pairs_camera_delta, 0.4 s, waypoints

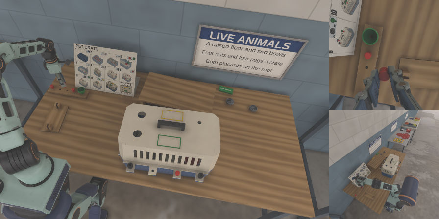R -622 -167 1337, -5 57 82, 30 79 -53, 20. Base. Camera 1192, 5 -58 -81

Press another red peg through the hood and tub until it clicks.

position x=+108 y=+36 z=-95 rotation rx=-1.6 ry=+10.6 rz=+14.4 grip=-10 | base forward=+0 left=+0 turn_left=+0.0
